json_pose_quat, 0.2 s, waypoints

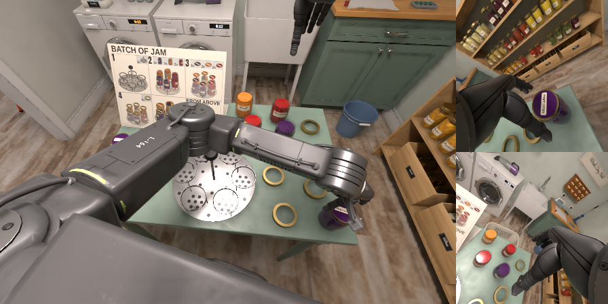R 567 13 405, 0 0 -100, 100 0 0, 81, tips 13 -10 103, 18 89 104, 3 90 105, -11 90 102, -24 88 86. L 373 -204 129, 0 0 -100, -51 86 0, 81, tips 13 9 104, 20 -87 105, 5 -87 105, -8 -34 55, -18 -33 50. Base. Camera 123 21 600, 54 18 -82, 30 -95 0
{"right": {"position": [0.567, 0.013, 0.405], "rotation": [0.001, -0.707, -0.707, 0.001], "gripper": 0.081, "thumb": [0.013, -0.010, 0.103], "index": [0.018, 0.089, 0.104], "middle": [0.003, 0.090, 0.105], "ring": [-0.011, 0.090, 0.102], "little": [-0.024, 0.088, 0.086]}, "left": {"position": [0.373, -0.204, 0.129], "rotation": [0.001, 0.264, -0.965, -0.001], "gripper": 0.081, "thumb": [0.013, 0.009, 0.104], "index": [0.020, -0.087, 0.105], "middle": [0.005, -0.087, 0.105], "ring": [-0.008, -0.034, 0.055], "little": [-0.018, -0.033, 0.050]}, "base": [0.000, 0.000, 0.000]}

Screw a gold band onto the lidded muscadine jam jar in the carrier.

{"right": {"position": [0.567, 0.014, 0.405], "rotation": [0.000, -0.707, -0.707, 0.001]}, "left": {"position": [0.398, -0.149, 0.157], "rotation": [0.001, 0.281, -0.960, -0.001], "gripper": 0.080}}
